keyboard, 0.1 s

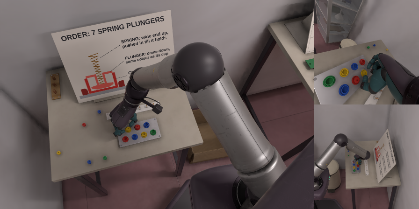R -134 882 360, 0 100 0, -72 0 -70, 13, tips 17 27 106, 17 66 107, 6 44 74, -10 41 66, -21 39 59. Base. Camera 898, -2 88 47, 100 2 0

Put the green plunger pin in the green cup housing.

> a2 r4 s3 i1 x1
